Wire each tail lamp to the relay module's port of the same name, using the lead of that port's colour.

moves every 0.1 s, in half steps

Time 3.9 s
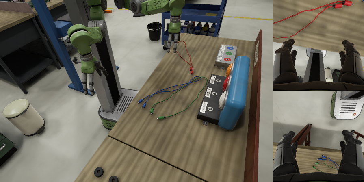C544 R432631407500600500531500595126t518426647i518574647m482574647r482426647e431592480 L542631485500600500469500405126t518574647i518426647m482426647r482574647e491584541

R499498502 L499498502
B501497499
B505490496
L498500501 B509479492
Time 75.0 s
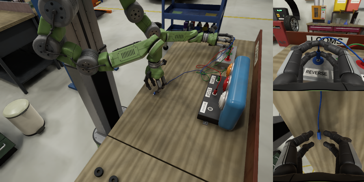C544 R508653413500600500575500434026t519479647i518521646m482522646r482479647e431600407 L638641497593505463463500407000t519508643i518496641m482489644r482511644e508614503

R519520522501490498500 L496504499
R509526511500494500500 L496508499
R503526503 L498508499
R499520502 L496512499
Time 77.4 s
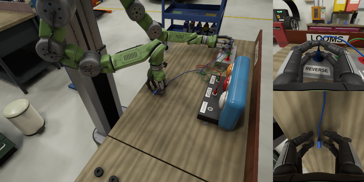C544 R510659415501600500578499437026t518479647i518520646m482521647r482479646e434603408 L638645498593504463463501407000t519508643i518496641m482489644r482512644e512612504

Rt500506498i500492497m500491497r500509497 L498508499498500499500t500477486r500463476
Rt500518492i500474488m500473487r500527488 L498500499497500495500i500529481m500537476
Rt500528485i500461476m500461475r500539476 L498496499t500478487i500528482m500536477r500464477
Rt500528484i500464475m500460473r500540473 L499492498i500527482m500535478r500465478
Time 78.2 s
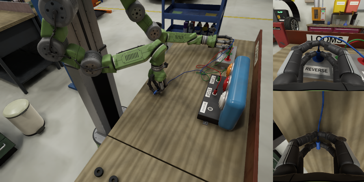C544 R511660415500600500578500437000t518492643i518505642m482510644r482488644e434603408 L638644498593502463463500407000t519509644i518496642m482489644r482512644e510613504

R499498498m500462474 L498494499m500532481r500468481
R502472492504502493500 L498496499t500487493i500515492m500523488r500476488
R508440486509504484500r500540474 L498498499t500501500i500498501m500505498r500494498
R518418472516508471500 Lt500511503i500485505m500492502r500507502
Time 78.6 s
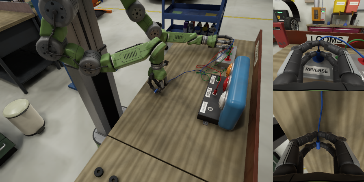C544 R512654414505600503577498436000t518492643i518505642m482510644r482487644e432602408 L638644498593502463463500407000t518509644i518496642m482488645r482512645e510613504

R530414459523512461500 L496498501t500513503i500482505m500490502r500510502
R538426452526516457500 L484496504t500512502i500483504m500489502r500510502
R544442452526516457500 L470496510t500505500i500493501m500494501r500506501
R547456451527516456500 L452490516499500496500t500501500m500498500r500502500
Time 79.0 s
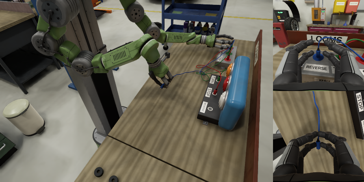C544 R521638405535592518567489427000t518492643i518505642m482510644r482488644e426602407 L635644499593502463463500407028t518522647i518478647m482478647r482522647e507615504

R545464450525518455500 L440476521498500491500t500499500m500501500r500499500
R545470450525518455500 L427456525498502493500
R547476451525518455500 L419432529497502495500
R549484449525518455500 L424422527
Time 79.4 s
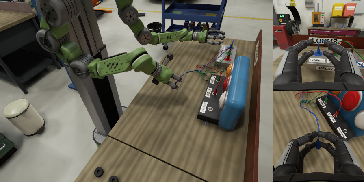C544 R532631395565571527553484417000t518492643i518505642m482510644r482488644e423606407 L621635504593498462462501407027t518521647i518478647m482479647r482521647e492619502

R549490449523520454500 L436422522500500500500
R553494452523520454500t501524485 L452432518501500502500
R555498453523522454500 L463446513501500504500
R558504454524524457500 L477462508501498504500
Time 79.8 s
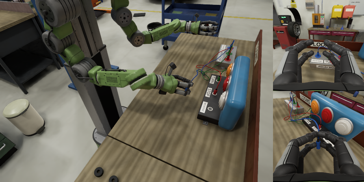C544 R544628384587541526535484408000t518492643i518505642m482510644r482488644e424611407 L610621508593500463463500407027t518521647i518478647m482479647r482521647e482620499

R560510454524524459500 L488476505
R562518457523526461500 L495488503500500500500
R563526459522526467500
R556534470517524478500 L498498499
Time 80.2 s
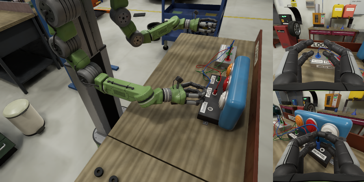C544 R558630374598512513514494401000t518492643i518505642m482510644r482488644e429616403 L609618509593502463463500407027t518521647i518478647m482479647r482521647e481620499

R545536481512518487500
R531534494508512494500
R521526500506506500500
R510514503
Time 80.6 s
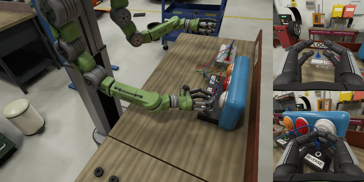C544 R566636370600505504504500400000t518492643i518505642m482510644r482488644e435618401 L609618509593501463463500407027t518521647i518478647m482479647r482521647e481620499

hold
hold
hold
hold
R498508499
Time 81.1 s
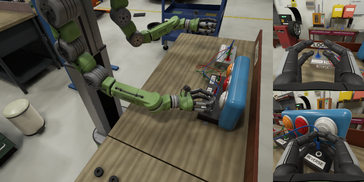C544 R566637371600506504504500400000t518492643i518505642m482510644r482488644e436618401 L609618509593501463463500407027t518521647i518478647m482479647r482521647e481620499

R500516500498500501500
R500518500
R498518499
R498514499
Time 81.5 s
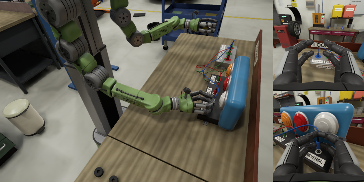C544 R567641371600506504504499400000t518492643i518505642m482510644r482488644e436619401 L609618509593501463463500407027t518521647i518478647m482479647r482521647e481620499

R496510501
R498508501
R498508499
R498510499
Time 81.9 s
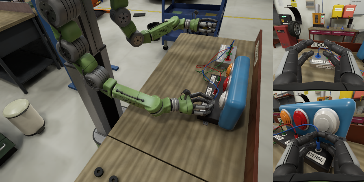C544 R567643371600506504504499400000t518492643i518505642m482510644r482488644e437619400 L609618509593501463463500407027t518521647i518478647m482479647r482521647e481620499

R496514499
R496520499
R496524499
R494530500
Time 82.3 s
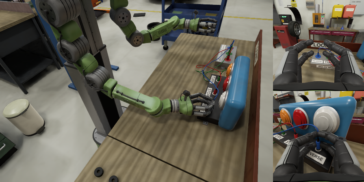C544 R567644371600505504504499400000t518492643i518505642m482510644r482488644e438620400 L608618509593501463463500407027t518521647i518478647m482479647r482521647e481620499

R494534500501502504500
R496536499
R496538501500500506500
R496540501
